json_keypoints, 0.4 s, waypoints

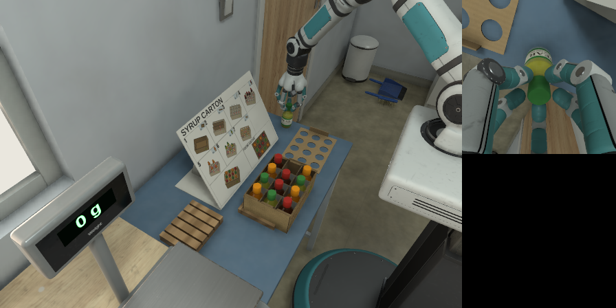R 577 -257 103, 0 0 -100, 87 -50 0, 33, tips 0 -24 146, 23 -7 147, 14 20 147, -14 20 146, -23 -8 146. Base. Camera 201 803 870, 38 -62 -69, -85 -53 1
{"arm": {"points": [576.8, -257.5, 223.5, 554.4, -243.8, 103.5, 599.9, -270.0, 103.5], "thumb": [0.0, -24.2, 146.4], "index": [23.1, -7.4, 146.7], "middle": [14.5, 19.6, 146.8], "ring": [-14.2, 19.6, 146.5], "little": [-23.1, -7.7, 146.4]}, "base": [0.0, 0.0, 0.000]}

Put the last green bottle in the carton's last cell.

{"arm": {"points": [577.1, -257.0, 223.6, 558.3, -245.8, 103.6, 596.2, -267.7, 103.6], "thumb": [0.0, -20.2, 146.3], "index": [18.1, -5.4, 146.7], "middle": [11.5, 15.6, 146.8], "ring": [-11.2, 15.6, 146.5], "little": [-19.1, -5.7, 146.4]}, "base": [0.2, 0.0, 0.000]}
